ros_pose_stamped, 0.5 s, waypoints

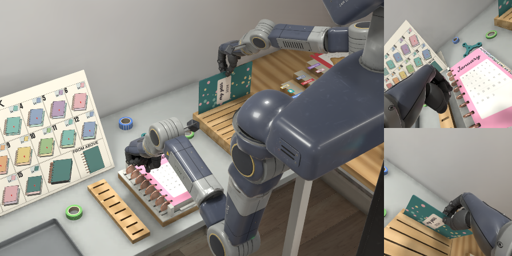R 732 -250 961, 10 0 -99, 99 -1 10, 0, tips 15 41 125, 23 54 125, 6 54 125, -10 41 65, -21 39 59. L 537 176 907, 0 0 -100, -100 0 0, 0, tips 21 -44 80, 17 -48 125, 6 -44 75, -10 -40 66, -22 -38 60. Base. Camera -526 851 2049, 62 -48 -62, -59 -81 3
right_pose: {position: {x: 0.7324, y: -0.2504, z: 0.9612}, orientation: {x: 0.709, y: 0.703, z: 0.038, w: 0.036}}
right_gripper: {position: 0.0000}
right_thumb: {thumb_x: 0.0150, thumb_y: 0.0405, thumb_z: 0.1245}
right_index: {index_x: 0.0234, index_y: 0.0538, index_z: 0.1255}
right_middle: {middle_x: 0.0061, middle_y: 0.0540, middle_z: 0.1250}
right_ring: {ring_x: -0.0098, ring_y: 0.0406, ring_z: 0.0654}
right_little: {little_x: -0.0212, little_y: 0.0389, little_z: 0.0595}
left_pose: {position: {x: 0.5368, y: 0.1764, z: 0.9072}, orientation: {x: 0.706, y: -0.709, z: -0.001, w: 0.002}}
left_gripper: {position: 0.0000}
left_thumb: {thumb_x: 0.0209, thumb_y: -0.0440, thumb_z: 0.0802}
left_index: {index_x: 0.0172, index_y: -0.0480, index_z: 0.1245}
left_middle: {middle_x: 0.0061, middle_y: -0.0438, middle_z: 0.0745}
left_ring: {ring_x: -0.0101, ring_y: -0.0404, ring_z: 0.0663}
left_little: {little_x: -0.0221, little_y: -0.0385, little_z: 0.0599}
base: {forward: 0.0000, left: 0.0000, turn_left: 0.000}

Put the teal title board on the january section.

right_pose: {position: {x: 0.7312, y: -0.2511, z: 0.9924}, orientation: {x: 0.710, y: 0.704, z: 0.007, w: 0.007}}
right_thumb: {thumb_x: 0.0170, thumb_y: 0.0605, thumb_z: 0.1165}
right_index: {index_x: 0.0214, index_y: 0.0437, index_z: 0.1205}
right_middle: {middle_x: 0.0055, middle_y: 0.0450, middle_z: 0.1197}
right_ring: {ring_x: -0.0097, ring_y: 0.0406, ring_z: 0.0611}
right_little: {little_x: -0.0201, little_y: 0.0400, little_z: 0.0547}
left_pose: {position: {x: 0.5369, y: 0.1762, z: 0.9073}, orientation: {x: 0.706, y: -0.709, z: -0.001, w: 0.002}}
left_thumb: {thumb_x: 0.0209, thumb_y: -0.0441, thumb_z: 0.0799}
left_index: {index_x: 0.0169, index_y: -0.0477, index_z: 0.1248}
left_middle: {middle_x: 0.0061, middle_y: -0.0436, middle_z: 0.0748}
left_ring: {ring_x: -0.0103, ring_y: -0.0407, ring_z: 0.0664}
left_little: {little_x: -0.0218, little_y: -0.0393, little_z: 0.0597}
base: {forward: 0.0001, left: 0.0001, turn_left: 0.000}
